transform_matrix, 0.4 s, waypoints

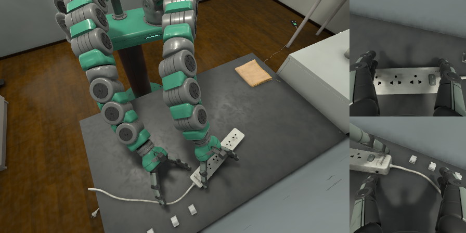R 923 -10 33, 81 36 -47, 49 -85 20, 126, tips 0 -75 146, 12 74 147, -12 74 147. L 938 155 40, 61 28 -74, 35 -93 -6, 126, tips 0 75 145, 12 -74 147, -12 -74 147. Camera 1000 -30 633, -48 16 -86, 35 94 -2
right matrix: 0.323 0.494 0.807 0.923 0.391 -0.846 0.362 -0.010 0.862 0.199 -0.467 0.033; gripper: 0.126; thumb: 0.000 -0.075 0.146; index: 0.012 0.074 0.147; middle: -0.012 0.074 0.147
left matrix: 0.709 0.353 0.611 0.938 0.222 -0.934 0.281 0.155 0.669 -0.063 -0.740 0.040; gripper: 0.126; thumb: 0.000 0.075 0.145; index: 0.012 -0.074 0.147; middle: -0.012 -0.074 0.147

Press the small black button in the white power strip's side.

right matrix: 0.330 0.480 0.813 0.940 0.386 -0.854 0.347 -0.004 0.861 0.200 -0.467 0.032
left matrix: 0.719 0.337 0.608 0.935 0.207 -0.939 0.275 0.151 0.663 -0.072 -0.745 0.035
